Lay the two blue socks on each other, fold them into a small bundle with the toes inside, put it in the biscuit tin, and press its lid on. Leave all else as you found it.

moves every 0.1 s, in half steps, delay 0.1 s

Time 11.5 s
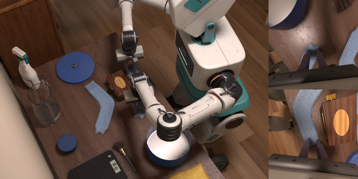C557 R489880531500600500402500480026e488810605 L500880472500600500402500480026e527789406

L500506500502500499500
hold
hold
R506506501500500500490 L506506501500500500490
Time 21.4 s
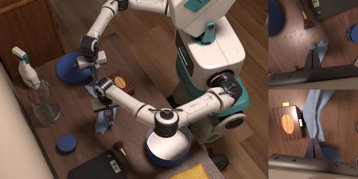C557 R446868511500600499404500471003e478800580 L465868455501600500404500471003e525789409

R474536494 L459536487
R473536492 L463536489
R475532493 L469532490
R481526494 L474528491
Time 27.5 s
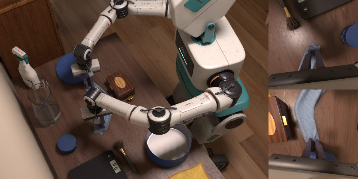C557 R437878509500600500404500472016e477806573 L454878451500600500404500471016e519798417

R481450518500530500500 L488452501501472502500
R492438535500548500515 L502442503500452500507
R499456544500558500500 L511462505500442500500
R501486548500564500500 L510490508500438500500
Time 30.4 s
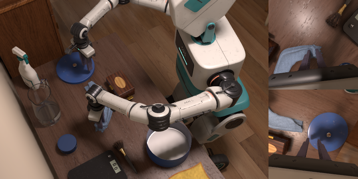C557 R434868532500600500432500574035e481800590 L455879456500600500477500403020e519795419

L504504512502500499490
L502504506502500499494
L501504504500500500495
hold
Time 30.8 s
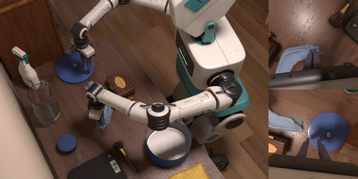C557 R434868532501600500432500574035e481800590 L456879457500600500477500403004e518795419

hold
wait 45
L501502502
L501488509502496499500
L503470518502492499500
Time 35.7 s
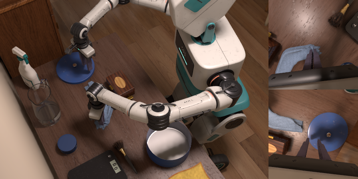C557 R434868532501600500432500574035e481800590 L456879458500600500478500402004e518795419

L502454528500488500500
L505448535499482498500
L505456545500470500500
L505472557500460500500
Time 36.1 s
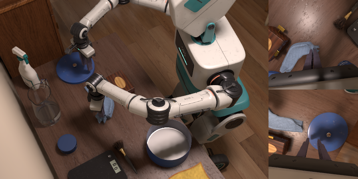C557 R434868532501600500432500574035e481800590 L456869465500600500490500401004e518791422

L504488563500456500500
L504502563500458500500
L505518553500468500500
L503532539500480500500
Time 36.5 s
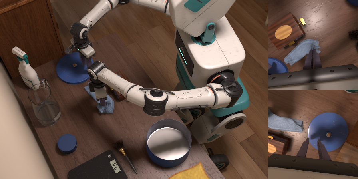C557 R434868532501600500432500574035e481800590 L458868479500600500523500403004e515789432

L501538526500490500500
L503536518
L501520509
hold
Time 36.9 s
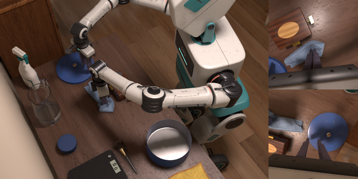C557 R434868532501600500432500574035e481800590 L458875483500600500528500404004e514792435

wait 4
L500502500500500500516
hold
hold
L500500500
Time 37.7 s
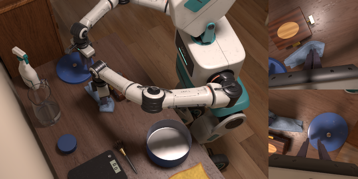C557 R434868532501600500432500574035e481800590 L458875483500600500528500404008e514792436

hold
hold
L498498508500500500503
L493494525
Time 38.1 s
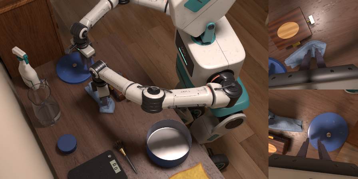C557 R434868532501600500432500574035e481800590 L458875484500600500528500404023e514792436

L490490538500500500505
L487490545
L487476538
L493454522
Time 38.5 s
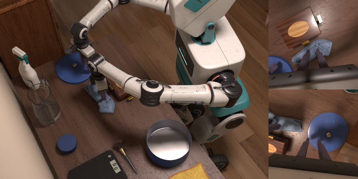C557 R434868532501600500432500574035e481800590 L456873492501600500528500404028e512793443

R503498493 L502438492501510502510
R507496478 L513436452501530502500e515452448
R512494458 L521448425500546500511
R518494439 L526472411500558500500
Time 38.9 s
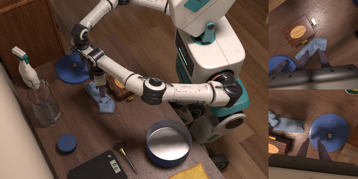C557 R435867528501600500432500574035e480800589 L457860487499600500513500401048e514786441

R520498428 L528492407501564497511
R521506422 L526500404501564497500
R519512433498502501500 L527502406499564498511
R511512453 L527500406500564500500
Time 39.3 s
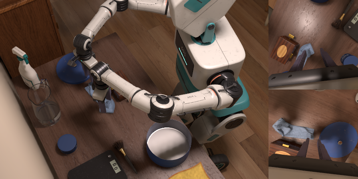C557 R440867512501600500433500574035e478799578 L463858466500600501465500406070e520783421

R506508474 L527498409500564500511
L527500406499564498500
L527502406499564498511
L527502406499564498500
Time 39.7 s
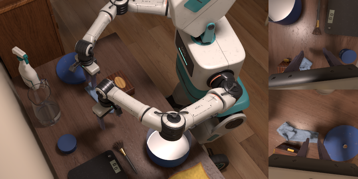C557 R441869508500600500433500574035e477800573 L469858445500600500425500434092e530785404

L527504409499564498510e548506450
L526510411499562498500
L521514425500552500505
L516518445500536500500
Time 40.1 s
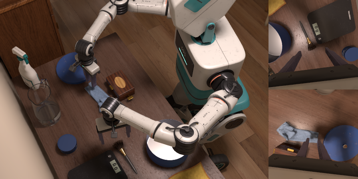C557 R441869508500600500433500574035e477800574 L475859425500600500403500476108e541788392

L510514469499522498500
L504506488
hold
L500500500498500501500
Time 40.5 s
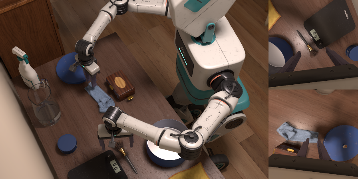C557 R441869508500600500433500574035e477800574 L477861419501600500401501490108e545790388

hold
hold
R502512496
R505524489501498502500
